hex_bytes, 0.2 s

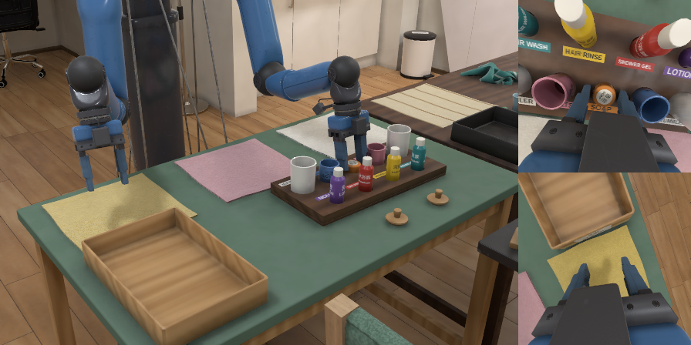R -320 581 1094, 14 94 -31, -90 0 -43, 60. L 225 650 1318, 12 98 -18, -81 -1 -58, 52. Base. Camera 1458, 0 46 89, 100 1 0

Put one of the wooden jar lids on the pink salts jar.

8008008008008008005C681E7F673D80080080073A800800800
